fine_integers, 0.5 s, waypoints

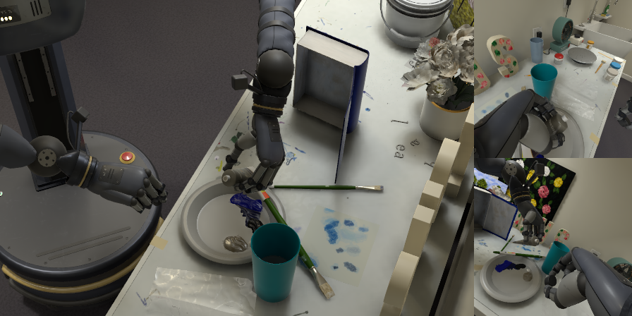R 574 141 166, 8 45 -89, 57 72 41, 7, tips 15 32 124, 16 63 125, 6 45 62, -10 43 56, -22 42 51. L 580 304 165, -2 -64 -77, -96 -19 19, 30, tips 15 -21 125, 20 -66 125, 4 -67 124, -12 -68 122, -28 -63 109. Camera 1460 -18 1374, -59 22 -78, 35 94 0
57445,14140,16635,-9143,-28506,-7097,673,1495,3198,12378,1595,6256,12501,636,4486,6245,-1002,4316,5568,-2187,4164,5088,58038,30384,16477,19992,-15392,5326,2994,1542,-2149,12480,2040,-6615,12513,399,-6671,12440,-1242,-6770,12195,-2770,-6338,10912

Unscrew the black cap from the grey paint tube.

58971,14391,12332,-16001,-25879,-3228,0,1616,4205,12073,1733,5230,12191,633,4496,6250,-1014,4343,5548,-2120,4083,5145,62439,37827,14040,26342,-9471,4194,1460,1514,-3465,12231,2031,-6185,12409,437,-6158,12337,-1225,-6559,12145,-2756,-6396,10912
